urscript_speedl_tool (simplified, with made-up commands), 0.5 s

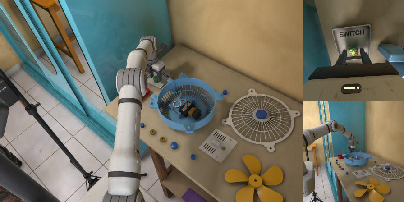R -148 1062 988, 0 100 1, 78 1 -63, 42. Camera 1095, -12 78 61, 99 16 0

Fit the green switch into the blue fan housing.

speedl(in_tool([0.001, 0.000, 0.003, 0.00, 0.00, 0.00]), a=5)
rq_move(255)
